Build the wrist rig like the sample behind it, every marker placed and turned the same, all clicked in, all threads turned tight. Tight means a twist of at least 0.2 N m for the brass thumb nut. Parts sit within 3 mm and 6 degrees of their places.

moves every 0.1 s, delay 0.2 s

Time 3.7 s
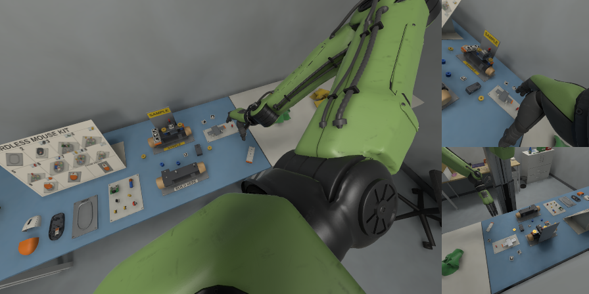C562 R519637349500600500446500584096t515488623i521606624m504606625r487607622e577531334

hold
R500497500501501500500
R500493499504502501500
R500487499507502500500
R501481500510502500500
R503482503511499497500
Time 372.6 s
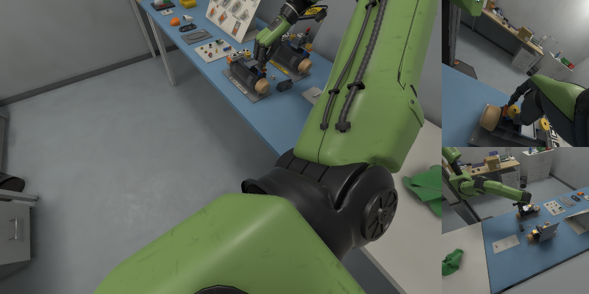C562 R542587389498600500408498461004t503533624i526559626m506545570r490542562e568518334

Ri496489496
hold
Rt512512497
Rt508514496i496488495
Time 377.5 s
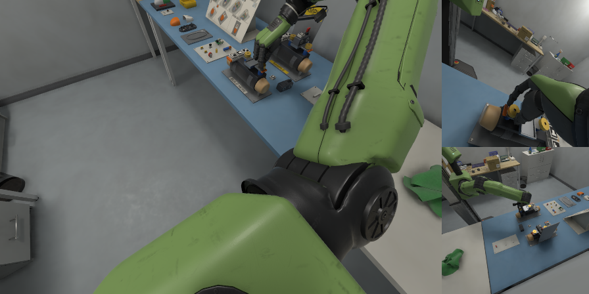C562 R542587389498600500408498461001t500535625i529557625m507544571r490541563e568518334

Rt514510498i494491496
Rt513511497i493491495m500500501
Rt514512496
Rt513513496i494489496
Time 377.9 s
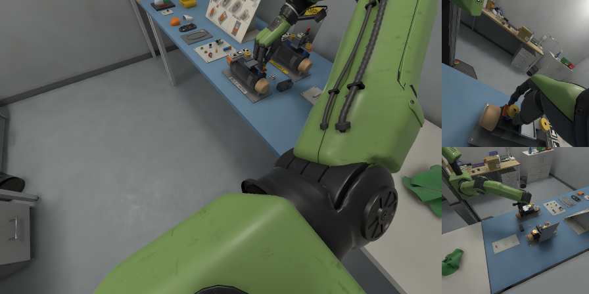C562 R542587389498600500408498461005t504531625i526559625m507544571r490541564e568518334

Rt512515495i495488496
Rt511516495i496487496
hold
Rt503499499i498503500
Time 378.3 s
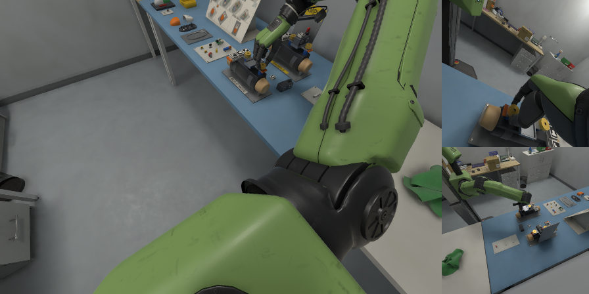C562 R542587389498600500408498461010t513529625i517563626m507544572r490541564e568518334

Rt502496500i499505500
Rt501495500i499506500
Rt497497500i503504500
Rt489500500i510500500
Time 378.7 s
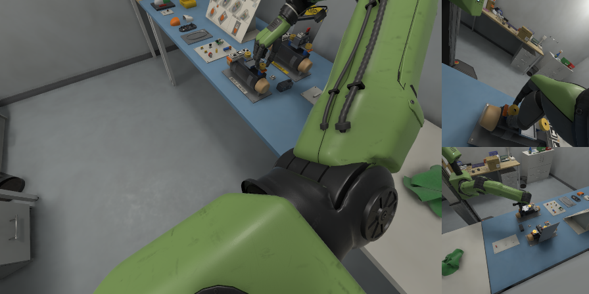C562 R542587389498600500408498461015t516526625i515567626m507544572r490541564e568518334

Rt484505500i515495500
Rt485508500i514493500
Rt494509500i506492500
Rt504512499i497489498
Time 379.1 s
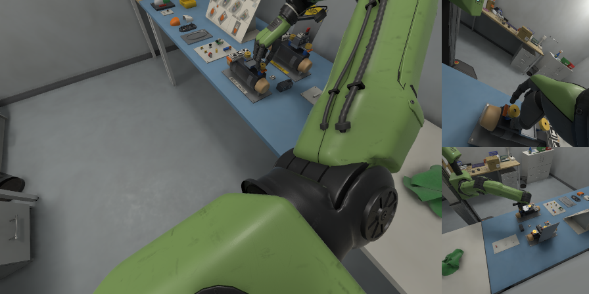C562 R542587389498600500408498461012t500528625i530565626m507544572r490541564e568518334

Rt511515499i492485496
Rt513510499
Rt513509499i495491497
Ri495491496
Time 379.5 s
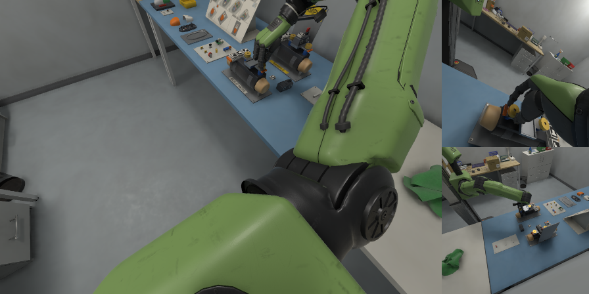C562 R542587389498600500408498461001t501535625i528557625m507544572r490541564e568518334

Rt513510498i494491496
Rt513511497i493491496
Rt514512496i493490495
Rt514513495i494489495
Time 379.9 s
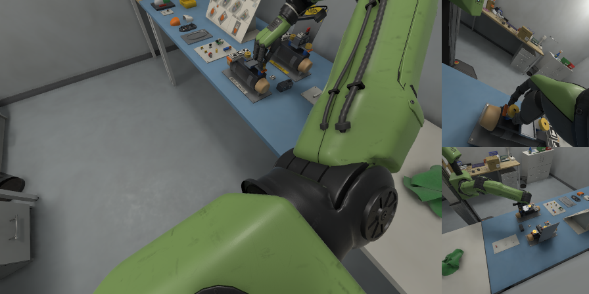C562 R542587389498600500408498461004t504532625i526559625m507544572r490541564e568518334

Rt513515495i495488495
Ri497487496
Rt506499500i497503501
Rt505497500i499505501
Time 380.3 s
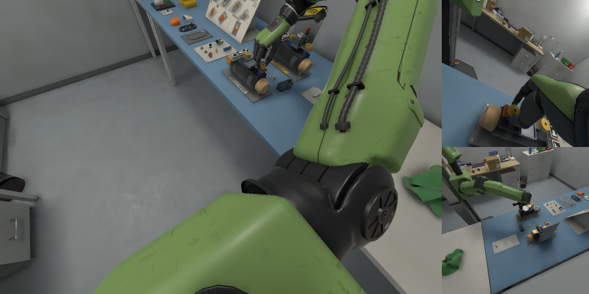C562 R542587389498600500408498461010t512529625i516563625m507544572r490541564e568518334

Rt504495500i499506500
Rt499496500i501504500
Rt492499500i507502500
Rt485503500i513497500
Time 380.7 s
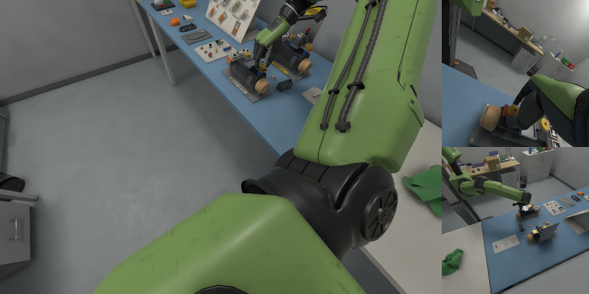C562 R542587389498600500408498461016t517525625i515568626m507544572r490541564e568518334

Rt484507500i515493500
Rt489509499i509492499
Rt500511499i501490498
Rt509514499i494487497
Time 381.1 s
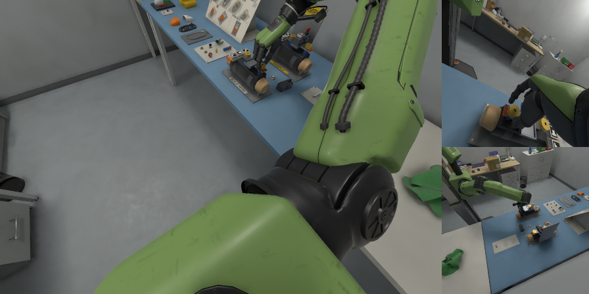C562 R542587389498600500408498461012t500528625i530565626m507544572r490541564e568518334

Rt512514499i492486496
Rt513509500i495491497
Rt513508499i495491497
Ri495491496
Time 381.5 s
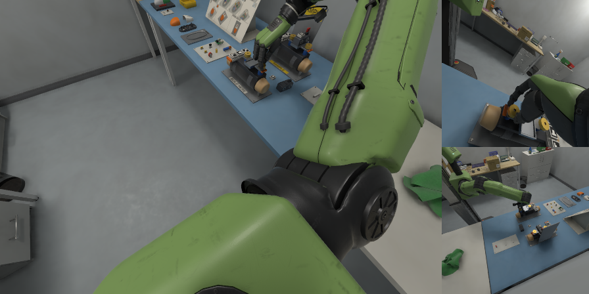C562 R542587389498600500408498461001t501535625i528557625m507544572r490541564e568518334

Rt513510498i494491496
Rt514510497i494491495
Rt515511497i494491496
Rt515512496i495490495
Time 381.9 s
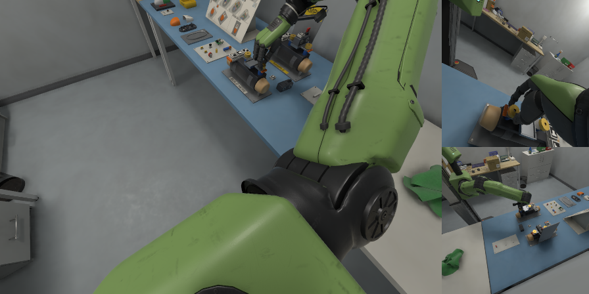C562 R542587389498600500408498461004t503533625i524559625m507544572r490541564e568518334

Rt515513496i496489496
Ri497489496
Rt507497501i497505501
Rt506494501i498507501
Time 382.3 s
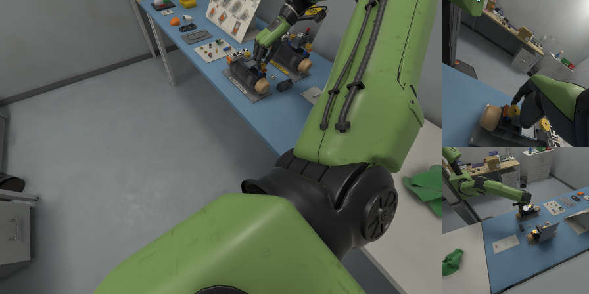C562 R542587389498600500408498461008t507530624i519562625m507544572r490541564e568518334

Rt504494500i499507500
Rt497497500i504503500
Rt491502500i510499500
Rt487506500i513494500
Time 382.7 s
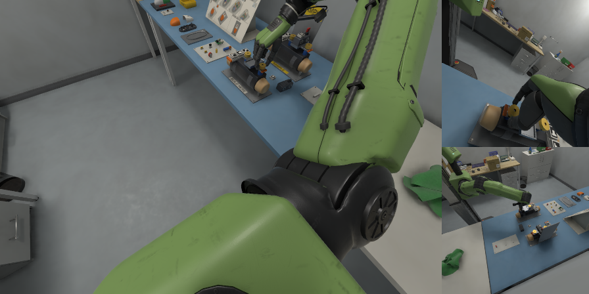C562 R542587389498600500408498461017t512524625i518569626m507544572r490541564e568518334

Rt489508500i510493500
Rt497509500i503491499
Rt507513499i496488497
Rt512515499i492485496
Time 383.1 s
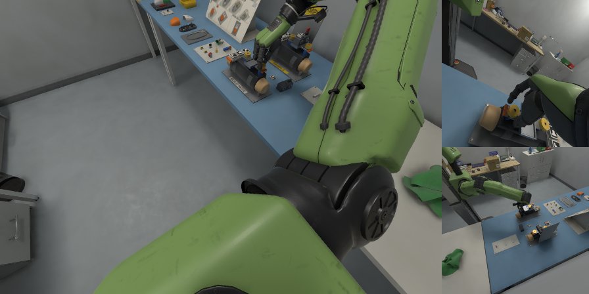C562 R542587389498600500408498461009t497530625i532563626m507544572r490541564e568518334

Rt514510499i494490497
Ri494491497
Rt513509499
Ri495491496
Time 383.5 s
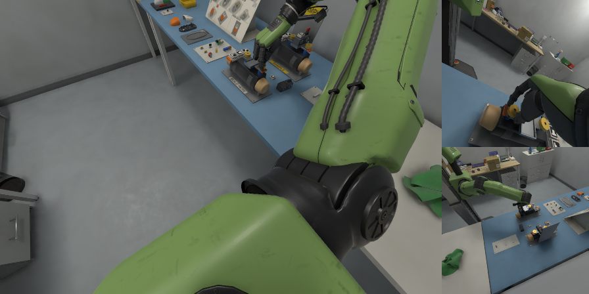C562 R542587389498600500408498461001t501534625i528557625m507544572r490541564e568518334

Rt514510498i495492496
hold
Rt515510498i495491496
Ri495491496
hold
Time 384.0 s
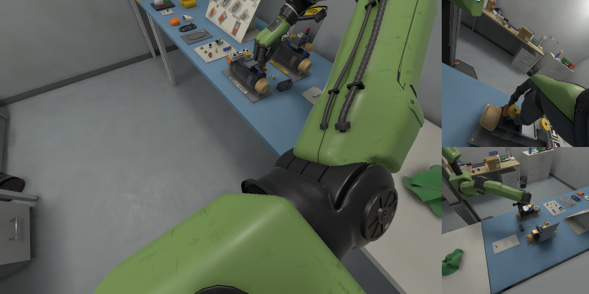C562 R542587389498600499408498461004t501533624i526558625m507544572r490541564e568518334

Rt501499500i499504501
Rt500497500i502506501
Rt499496500i503507500
Rt497498500i503503500
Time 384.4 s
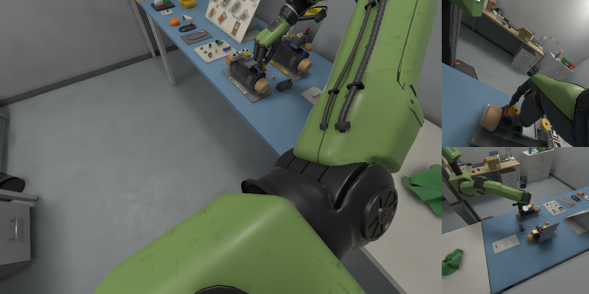C562 R542587388498600499408498461007t505530625i524560625m507544572r490541564e568518335

Rt495500500i504500500
Rt494503500i505497500
Rt495505500i505496500
Rt499506500i502495500
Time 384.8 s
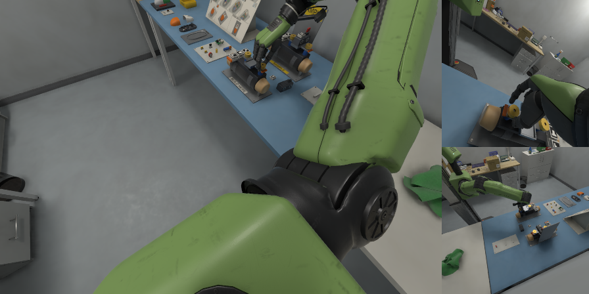C562 R542587389498600500408498461012t501527625i529565626m507544572r490541564e568518334

Rt505509500i496491499
Rt511513499i492487496
Rt512514498i492486495
Rt514509500i495491497
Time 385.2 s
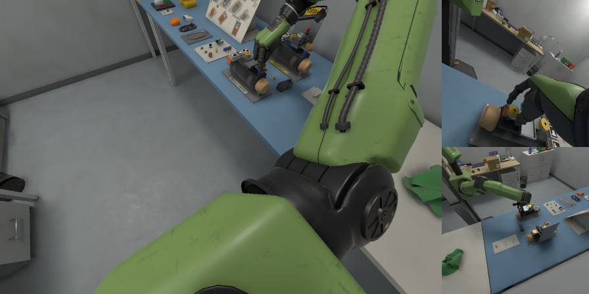C562 R542587389498600500408498461003t499533625i531559626m507544572r490541564e568518334

hold
Rt513508500
hold
Rt513509499
Ri495491496
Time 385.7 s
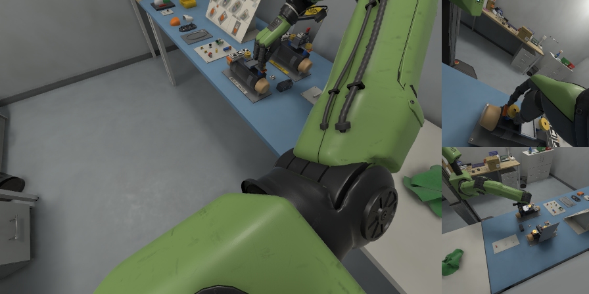C562 R542587389498600500408498461002t501534625i528558625m507544572r490541564e568518334

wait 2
Rt513510499i496491497
Rt508510499i498492497
Rt502502500i502500499
Rt498496500i504505500
Rt500495501i502507501
Rt505493501i497508501
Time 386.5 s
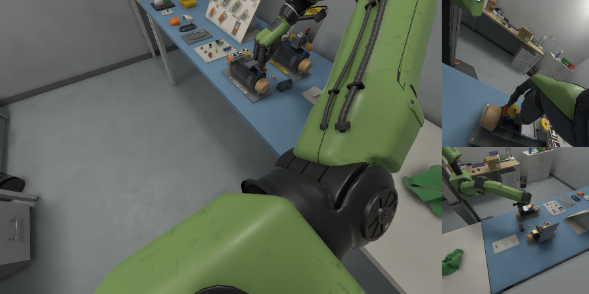C562 R542587389498600500408498461002t500534624i528558625m507544572r490541564e568518334

Rt510493500i490507500
Rt513494500i487505500
Rt499501500i501499500
Rt499501500i501500500m500500501r500500501
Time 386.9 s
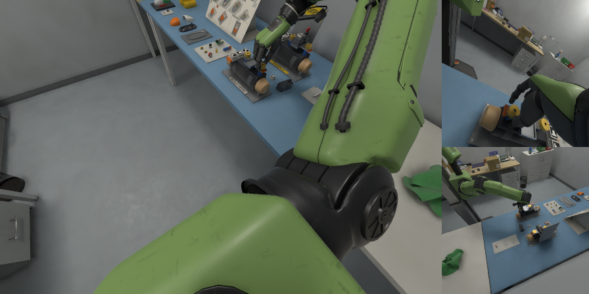C562 R542587389498600500408498461014t505527625i525567626m507544572r490541564e568518334

Rt505499500i497501500m500499502r500499502
Rt508497499
hold
Rt502502499i497500499
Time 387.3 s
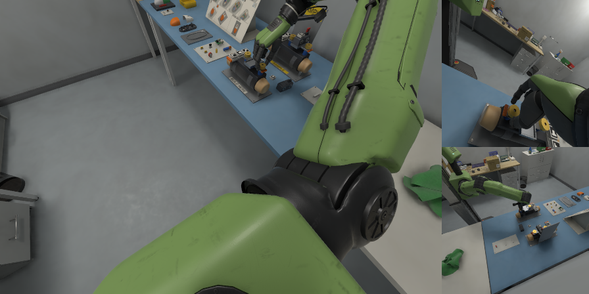C562 R542587389498600500408498461016t509526625i521569626m507544573r490541565e568518334

Rt501506500i498495500
Rt500505500
Rt500499500i500495500
Rt500499500i500493500
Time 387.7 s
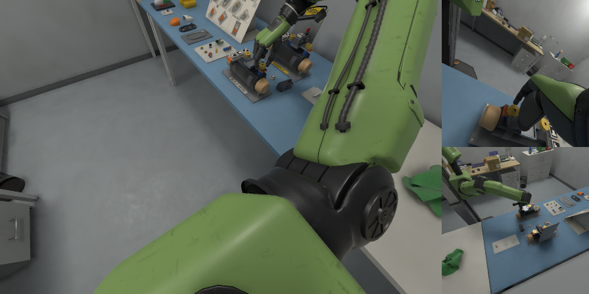C562 R542587389498600500408498461015t515526624i515569625m507543574r490540566e568518334

Rt500505499i500495499
Rt501510498i501491497m500500497r500501498
Rr500500497
Rt501510498i502491497m500500497r500500497
